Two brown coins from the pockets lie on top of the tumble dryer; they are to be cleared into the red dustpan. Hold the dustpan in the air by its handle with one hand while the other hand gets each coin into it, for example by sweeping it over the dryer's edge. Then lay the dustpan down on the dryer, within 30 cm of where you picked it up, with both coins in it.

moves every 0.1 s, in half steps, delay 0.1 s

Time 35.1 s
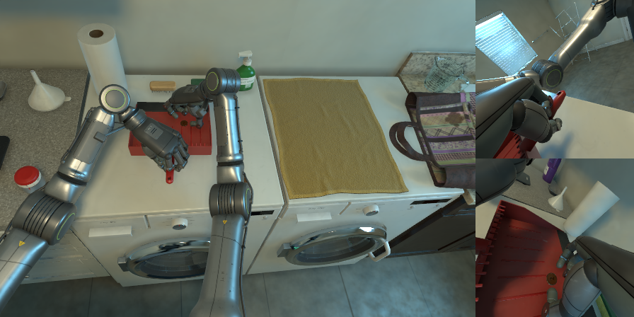C555 R481700420499600498410500544027t519524628i520587629m508552588r488548578l475546569e519690343 L474697371522597489413524544000t519448645i523450574m505437641r485427645l467424631e408684324

R505460491
R512440486
R523430474500502500500
R539430459500506500500
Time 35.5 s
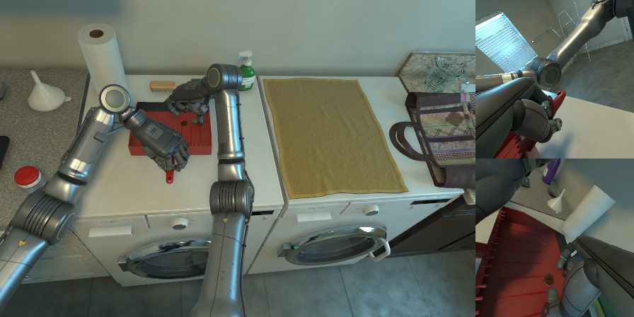C555 R482695419499600498410500544027t519524628i520587629m508552588r488548578l474546570e520686343 L474697371522597489413524544000t519448645i523450574m505437641r485427645l467424631e408684324

R561448442500512500500
R579468429500516500500
R593484418498520501500
R599492413498522501500
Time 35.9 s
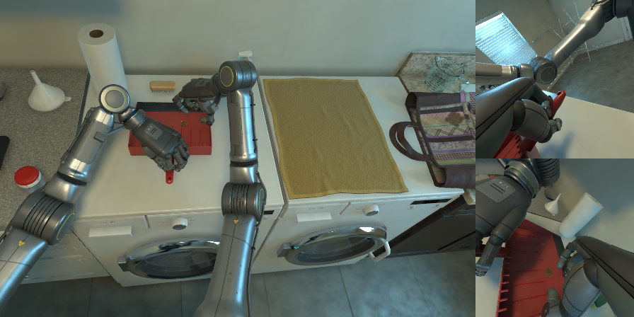C555 R491685411499600499413500549027t519524628i520587629m508552588r488548578l474546570e530687342 L474697371522597489413525544000t519448645i523450574m505437641r485427645l467424631e408684324

R601494409496522501500
R601496409496522501500
R601496409496522501500
R600498410497522500500
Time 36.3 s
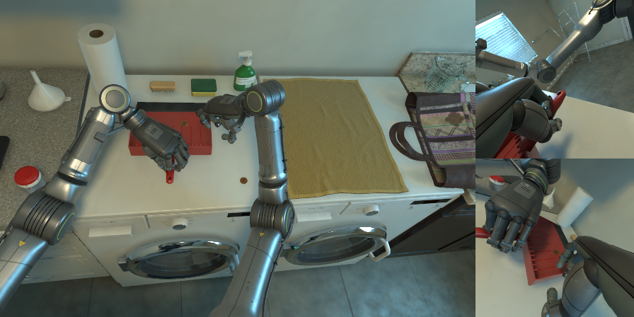C555 R509684396498600499421499561027t519524628i520587629m508552588r488548578l474546570e551694334 L475697371522597489413524544000t519448645i523450574m505437641r485427645l467424631e408684324

R592508416497520500500
R582522426497518500500
R561546445497514502500
R540568461
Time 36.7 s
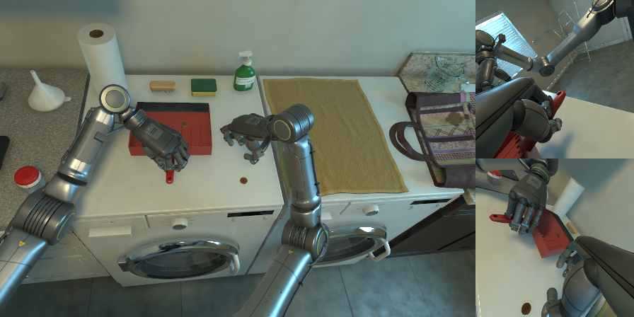C555 R526686381498600499429500570027t519524628i520587629m508552588r488548578l474546570e573696320 L475697371522597489413524544000t519448645i523450574m505437641r485427645l467424631e408684324

R524582476498504501500
R513584485
R505568491
R502548493
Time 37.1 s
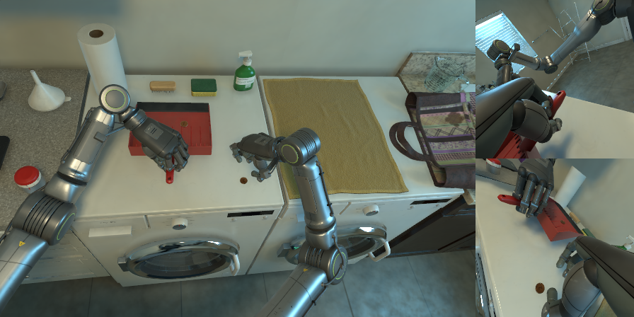C555 R532699376497600498432500573027t519524628i520587629m508552588r488548578l474546570e583703309 L474697371522597489413524544000t519448645i523450574m505437641r485427645l467424631e408684324

R499524496
hold
hold
hold
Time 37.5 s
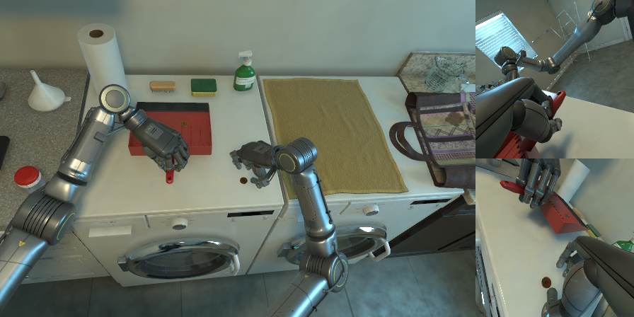C555 R532706376497600498432500573027t519524628i520587629m508552588r488548578l474546570e585707306 L475697371522597489413524544000t519448645i523450574m505437641r485427645l467424631e408684324

R500508497t500502500i500498500
R500518497t501505500i500495500
R498534497
R498542497t501504500i501495500
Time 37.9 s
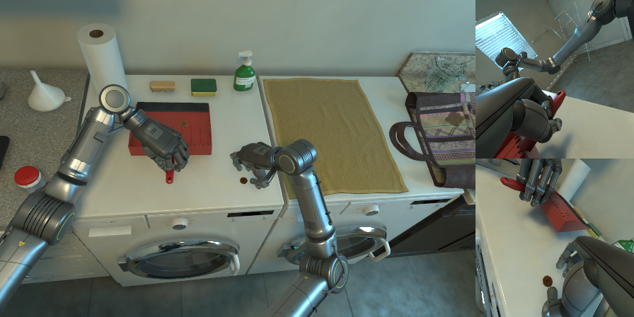C555 R532708376497600498432500573023t520527628i520584630m508552588r488548578l474546570e585708305 L475697371522597489413524544000t519448645i523450574m505437641r485427645l467424631e408684324

R498538497i501495500
R498528497t500502500i500495500
R498514497t500502500i500495500
Rt500503500i500495500
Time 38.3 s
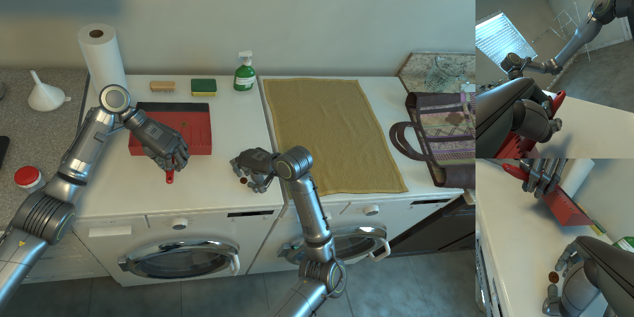C555 R532715376497600498432500573016t520531628i521578629m508552588r488548578l474546570e585713303 L475697371522597489413524544000t519448645i523450574m505437641r485427645l467424631e408684324

Rt500503500
Rt500504500i500496501
Ri500496501
Rt500504501i500496501
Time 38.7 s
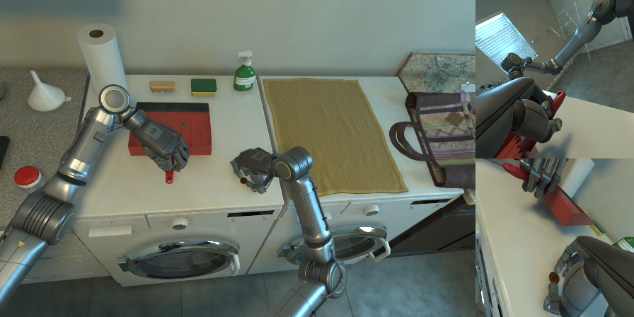C555 R532715376497600498432500573010t520534628i521573629m508552588r488548578l474546570e585713303 L474697371522597489413524544000t519448645i523450574m505437641r485427645l467424631e408684324

Ri500496501
Rt501500500i500499500
Rt501502498i501497498m500500498r500500498l501501499
R500504497t501503498i501496498m500500496r500500496l501501497
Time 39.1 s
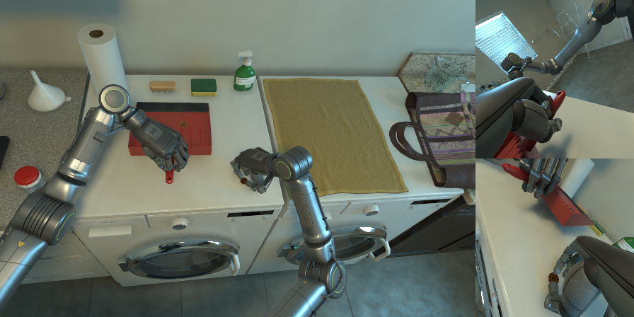C555 R532715376497600498432499573008t520536628i521572630m508552588r488548578l474546570e585713303 L474697371522597489413524544000t519448645i523450574m505437641r485427645l467424631e408684324

R500500497
R499492498t500504499i500495499m500500496r500500496l501501497
R499478498m500500496r500500497l501501497
R496460498
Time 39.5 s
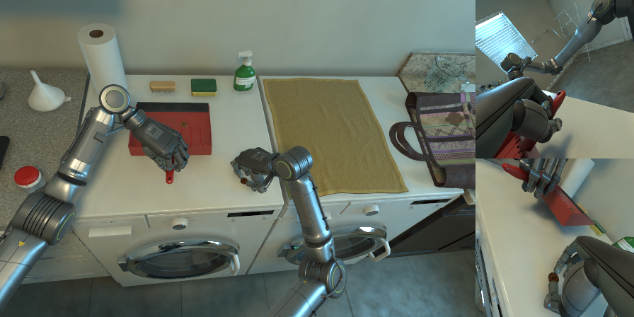C555 R532714376497600498432500573008t521536628i521572630m508552583r488548574l475548567e585713303 L475697371522597489413524544000t519448645i523450574m505437641r485427645l467424631e408684324

R494436499m500500496r500501497l500500497
R490418500t500502499i501497498m500500496r500501497l500500497
R490404503m500501498l500500499
R486398505r500501500
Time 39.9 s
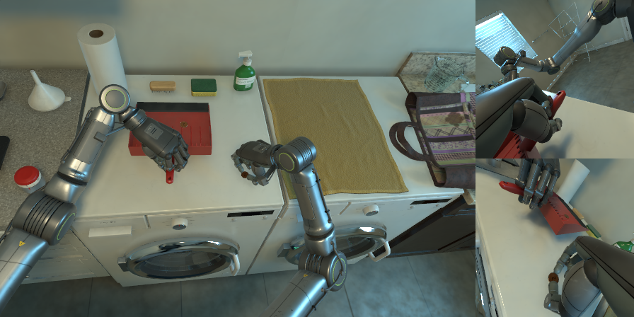C555 R531704376497600498432500573008t521536628i521572630m508552578r488549570l475548563e584707307 L474697371522597489413524544000t519448645i523450574m505437641r485427645l467424631e408684324

R477406513500496500500m500500502l500500502
R462420522500494500500
R440444537500488497500
R421462549500484497500m500500501r500500501
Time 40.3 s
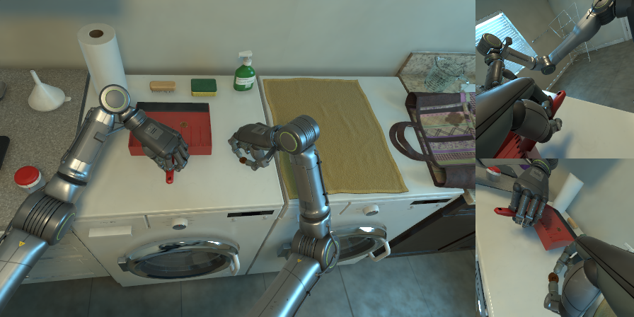C555 R527688379497600498430500571008t521536628i522572630m508552580r488549571l474548565e577698316 L475697371522597489413524544000t519448645i523450574m505437641r485427645l467424631e408684324

R404480559502480499500
R395488564502480499500
R392494566502478499500
R392494566502478499500
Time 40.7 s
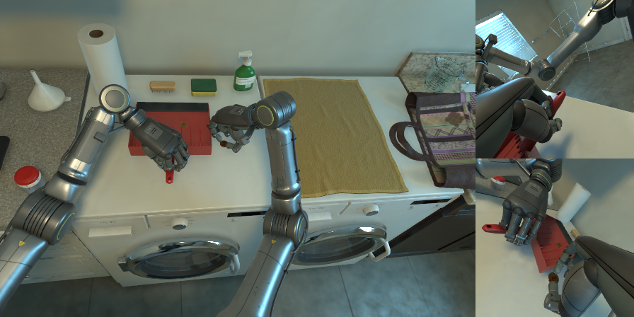C555 R511685391498600497422500563008t521536628i522572630m508552581r488549572l474548565e558696330 L474697371522597489413524544000t519448645i523450574m505437641r485427645l467424631e408684324

R393494568504478499500t500503498i500496498m500500499r500500499l501500499
R395496567504478499500m500500498r500501498l501500498
R400500563504480499500t500504498m500500497r499501497l500501498
R410508557504482499500i501495498m500500497r499501497l500501498
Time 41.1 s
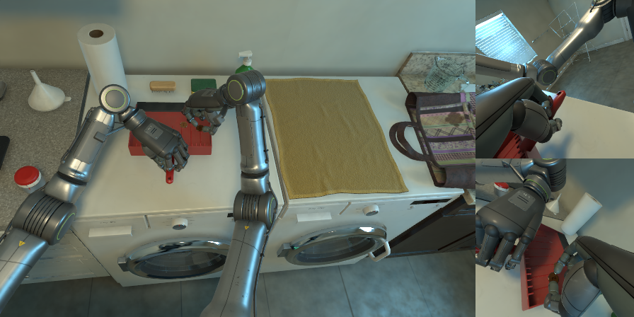C555 R492684403499600497414500551008t521536628i521572630m508552579r488550570l475548564e536691339 L474697371522597489413524544000t519448645i523450574m505437641r485427645l467424631e408684324

R429520545504486499500m500501497l500501498
R449532532503490500500r500501498
R469546519
R483554511
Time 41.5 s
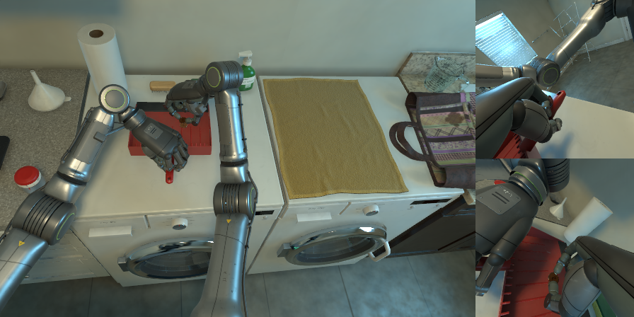C555 R480688411499600497410500544009t521536628i521572630m508553576r488551567l474549561e522687343 L474697371522597489413524544000t519448645i523450574m505437641r485427645l467424631e408684324

R491554505t500503498i501496498m500500499
R493550501t500502499i500497499m500500501r500500501
R494536499m500499503r500499502l501499502
R496526498m500499504r500499503l501499503
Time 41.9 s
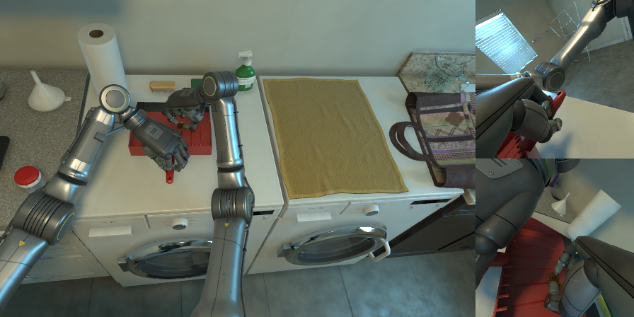C555 R479698413499600498410500544009t521536628i521572630m508553576r488551568l474549561e521694342 L475697371522597489413524544000t519448645i523450574m505437641r485427645l467424631e408684324

Rr500499503
R498504497
hold
Rt500501499m500500502l500500501
hold
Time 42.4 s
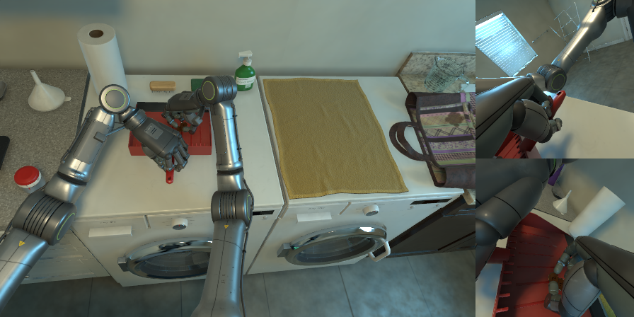C555 R478701413499600498410500544008t521536628i521572630m508552580r488550571l474548565e521697342 L474697371522597489413524544000t519448645i523450574m505437641r485427645l467424631e408684324

Ri501498499m500500501
Rt500501500i500499500m500500499
Rt500499500i500501500l500500499
hold
Rt500498500i500502500
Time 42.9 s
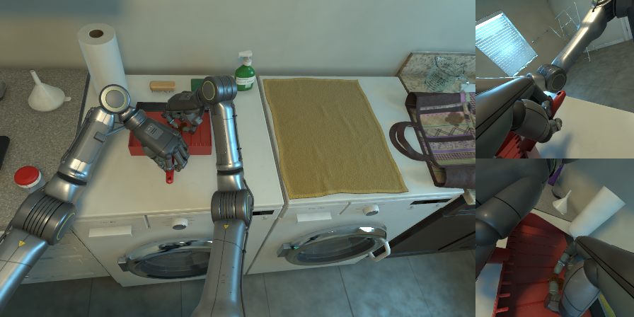C555 R478701413499600498410500544009t521536628i521572630m508552580r488550571l474548565e521697342 L474697371522597489413524544000t519448645i523450574m505437641r485427645l467424631e408684324

Rt500496500i499506500m500500504r500500502l501499503
Rt499493501i499509499m500500506r500499505l501499505
Rt499491501i499511499m500500506r500499505
Rt499491500i499509500m500500504r500498504l501499503
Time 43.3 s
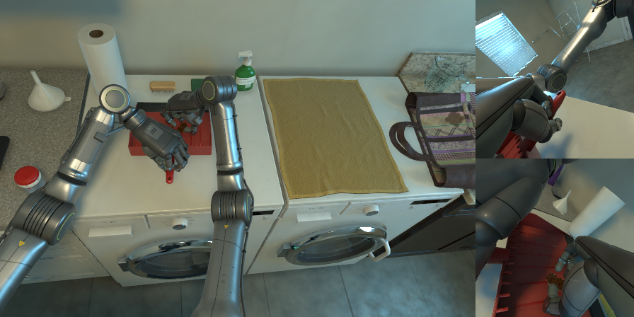C555 R478701413499600498410500544018t520530629i520580630m508552584r488549575l474547568e521697342 L474697371522597489413524544000t519448645i523450574m505437641r485427645l467424631e408684324

Rt499495499i499506500m500500503r500500502l500500502
Rt500499499r500500502l500500502
Rl500500501
hold
R498494497
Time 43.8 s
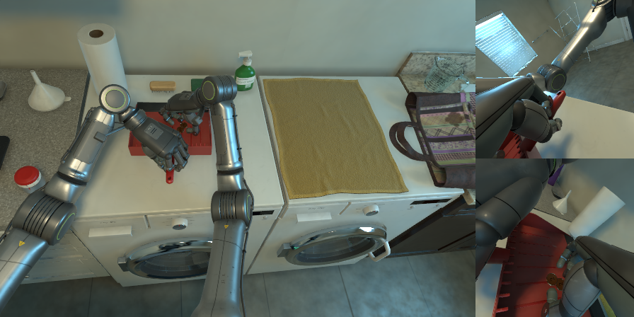C555 R478701413499600498410500544028t519524628i519587629m508552588r488548578l474547571e521697342 L474697371522597489413524544000t519448645i523450574m505437641r485427645l467424631e408684324

R498488497
R498474497
R499460496
R499440496 L499498498503498500500
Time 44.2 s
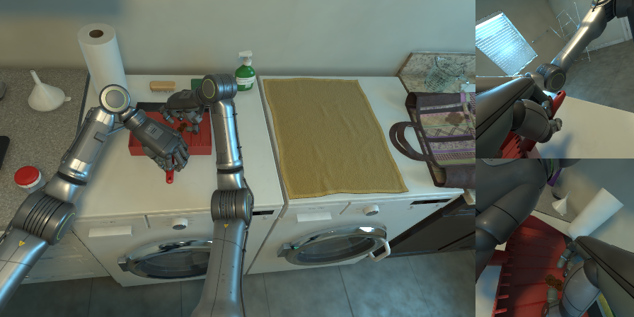C555 R478698413499600498410500544028t520524628i519587629m508552588r488548578l474547571e521696342 L475697371522597489413524544000t519448645i523450574m505437641r485427645l467424631e408684324

R499426496501500502500 L498502501501496502500
R498422497 L501508504501492502500
R498428497502500503500 L499514506498490501500
R499442496502500503500 L501524507498490501500
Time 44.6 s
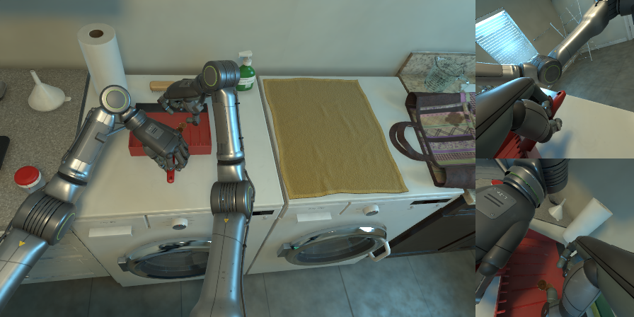C555 R478686413498600499410499544028t520524628i519587629m508552588r488548578l474547571e520687343 L475698372522597489412524541000t519448645i523450574m505437641r485427645l467424631e408684324

R499458496502500503500 L499530506498490501500
R500474497 L500532503500494500500
L497526500
L498518497
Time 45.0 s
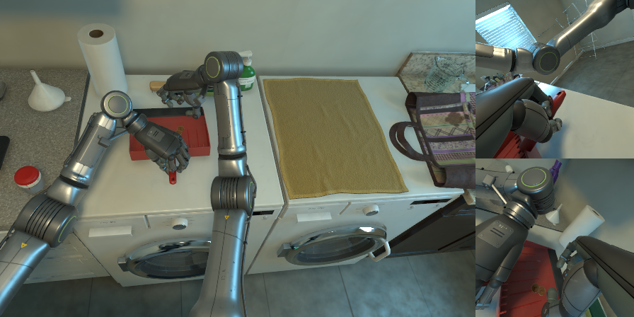C555 R478680413496600500410497544028t520524628i519587629m508552588r488548578l474547571e520681344 L475704373522597487410525536000t519448645i523450574m505437641r485427645l467424631e408688323

L498512497
hold
L498500497
hold
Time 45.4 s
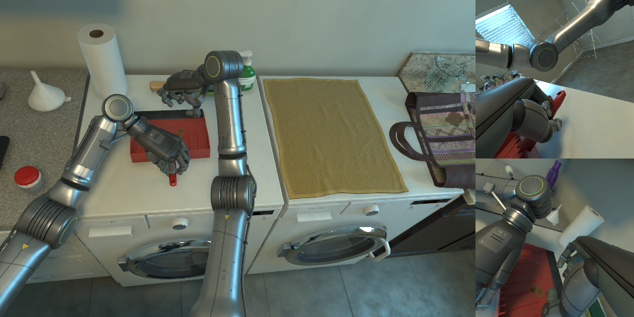C555 R478680413496600500410497544028t520524628i519587629m508552588r488548578l474547571e520680344 L475707374522597487410525536000t519448645i523450574m505437641r485427645l467424631e408690323

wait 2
Lt500516502i502499503m500492502r500492500l500487500
Lt504520503i503499504m500493500r501491500
Lt508525503i502499504m501493499r501491501l501488500
L498498497497500500500t502523501i500500501m501493499r500490501l503493500
